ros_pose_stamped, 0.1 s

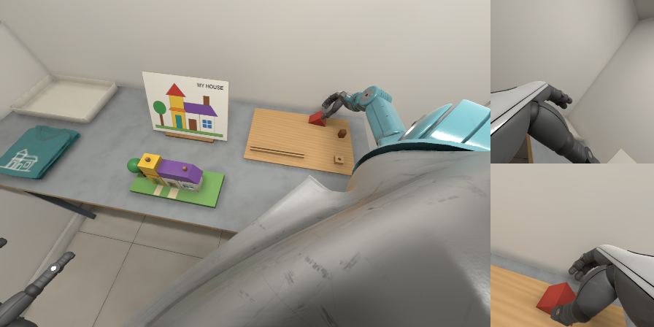R 376 -695 78, 39 27 -88, 56 -83 0, 62, tips 15 8 124, 21 85 125, 4 85 125. L 366 232 277, 69 -73 -1, -71 -66 -25, 96, tips 15 12 123, 21 -106 124, 4 -106 125. Base. Head -38 58. Camera 99 -42 642, 42 -33 -85, -62 -79 0
right_pose: {position: {x: 0.3758, y: -0.6948, z: 0.0775}, orientation: {x: -0.926, y: -0.285, z: -0.236, w: 0.075}}
right_gripper: {position: 0.0622}
right_thumb: {thumb_x: 0.0152, thumb_y: 0.0080, thumb_z: 0.1243}
right_index: {index_x: 0.0209, index_y: 0.0853, index_z: 0.1254}
right_middle: {middle_x: 0.0037, middle_y: 0.0851, middle_z: 0.1254}
left_pose: {position: {x: 0.3664, y: 0.2316, z: 0.2769}, orientation: {x: 0.610, y: -0.362, z: 0.677, w: 0.195}}
left_gripper: {position: 0.0960}
left_thumb: {thumb_x: 0.0151, thumb_y: 0.0119, thumb_z: 0.1231}
left_index: {index_x: 0.0212, index_y: -0.1056, index_z: 0.1243}
left_middle: {middle_x: 0.0041, middle_y: -0.1061, middle_z: 0.1253}
base: {forward: 0.0000, left: 0.0000, turn_left: 0.000}
head: {pan: -0.664, tilt: 1.013}

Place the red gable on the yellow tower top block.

right_pose: {position: {x: 0.3777, y: -0.6940, z: 0.0695}, orientation: {x: -0.927, y: -0.286, z: -0.232, w: 0.072}}
right_gripper: {position: 0.0619}
right_thumb: {thumb_x: 0.0153, thumb_y: 0.0081, thumb_z: 0.1244}
right_index: {index_x: 0.0209, index_y: 0.0849, index_z: 0.1253}
right_middle: {middle_x: 0.0038, middle_y: 0.0853, middle_z: 0.1254}
left_pose: {position: {x: 0.3665, y: 0.2315, z: 0.2770}, orientation: {x: 0.610, y: -0.362, z: 0.677, w: 0.195}}
base: {forward: 0.0001, left: 0.0001, turn_left: 0.000}
